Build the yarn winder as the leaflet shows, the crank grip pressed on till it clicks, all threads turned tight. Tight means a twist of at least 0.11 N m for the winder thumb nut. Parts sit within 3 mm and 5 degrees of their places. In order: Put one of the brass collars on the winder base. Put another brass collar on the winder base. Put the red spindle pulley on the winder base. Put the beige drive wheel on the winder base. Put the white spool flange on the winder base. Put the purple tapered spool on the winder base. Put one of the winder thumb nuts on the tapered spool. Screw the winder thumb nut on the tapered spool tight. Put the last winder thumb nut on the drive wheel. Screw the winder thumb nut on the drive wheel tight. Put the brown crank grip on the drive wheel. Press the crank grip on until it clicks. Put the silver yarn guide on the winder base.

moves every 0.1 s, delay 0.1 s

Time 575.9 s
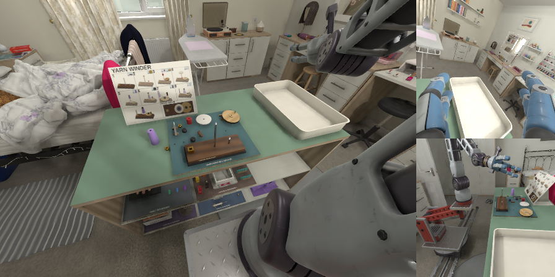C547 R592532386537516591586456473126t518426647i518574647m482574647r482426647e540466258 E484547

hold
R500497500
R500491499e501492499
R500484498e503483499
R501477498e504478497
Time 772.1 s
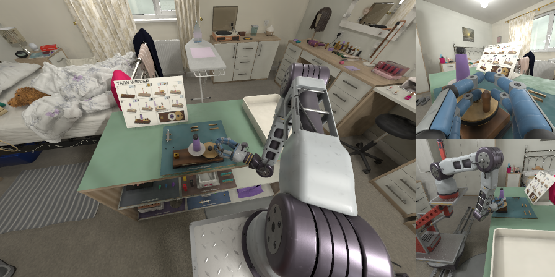C549 R514639364414491550550500587000t518491647i518506647m482516647r482485647e575554358 E490549

R500486500t500511494i500483491m500481492r500519492
R500490500t500514492i500478487m500478490r500523490
R500495500t500507497i500488495m500493498r500508498
Rt500502499i500496498m500502501r500498501
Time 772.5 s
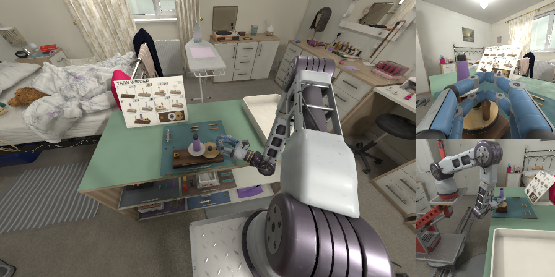C549 R514634364414491550550500587000t518493646i518504646m482507644r482495644e575548357 E490549

Rt500501499m500502501
Rt500502499
hold
R501502499
R501505498t500499500i500501500m500503502r500496502
R500510499t500503500m500500502r500500502
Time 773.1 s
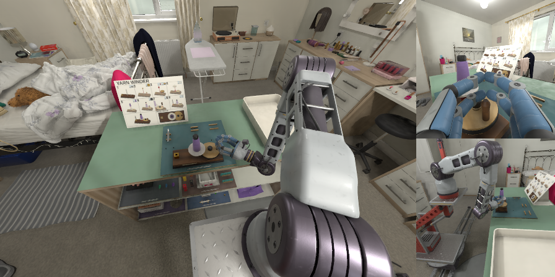C549 R514634364414491550550500587000t518492646i518505646m482509645r482493644e575549357 E490549

R500513500t500503500m500499502
R500513500t500500499m500500499r500499500
R500511500t500509495i500484492m500483492r500516492
Rt500511493i500481490m500479489r500520489
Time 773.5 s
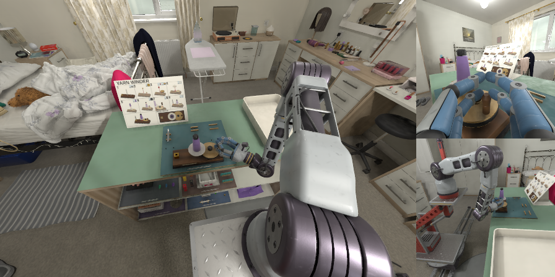C549 R514639364414491550550500587000t518493647i518507647m482513648r482488648e576553357 E490549

R500501499t500514492i500478487m500475487r500525486
R501493499t500506496i500489494m500485493r500515493
R502485499t500499500i500498499m500496498r500506498
R503483500i500499500
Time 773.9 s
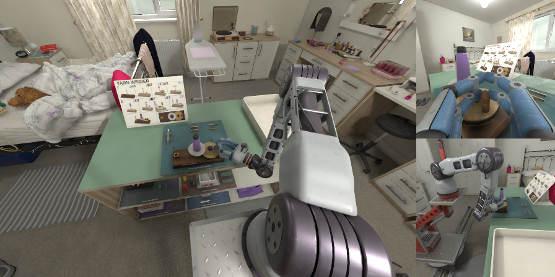C549 R513639364414491550550500587000t518493645i518504645m482508645r482489646e575554358 E490549

R503488500
R500494500i500499499
Rm500499500
hold
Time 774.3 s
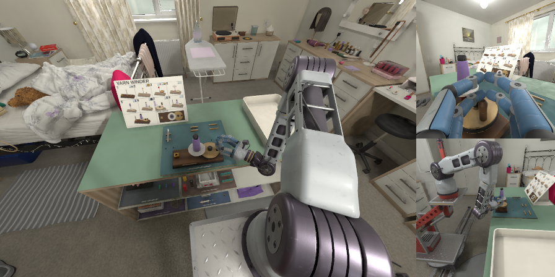C549 R514634364414491550550500587000t518491646i518505646m482507645r482493645e575548356 E490549

Ri500498499
Rt500507497i500490495m500491497r500509496
R500503501t500517490i500475485m500477487r500523486
R499506502t500520488i500472481m500474484r500527483
R499510501t500512493i500482489m500484491r500517490
R500514500t500504498i500492496m500494497r500507497
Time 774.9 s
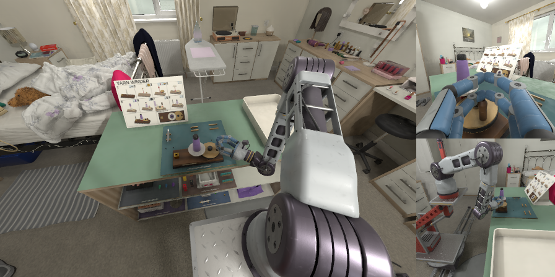C549 R514635364414491550550500587000t518494644i518503644m482505644r482495644e575549357 E490549

R500516500t500498501i500501501m500503501r500498501
R500518501t500498500r500498500
R499518500
R498516500
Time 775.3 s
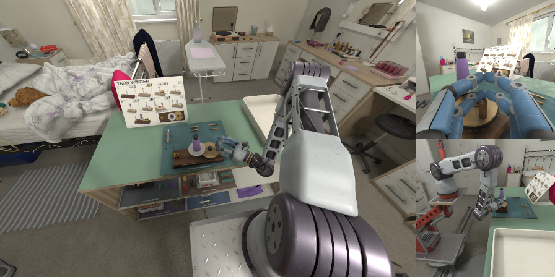C549 R514637365414489550550500587000t518491645i518505645m482507645r482492645e575553358 E490549

R498507500t500511495i500486492m500487493r500514493
R499498500t500520488i500473481m500473483r500528483
R499494500t500522487i500471478m500471481r500531480
R500492500t500514492i500480487m500481489r500521488
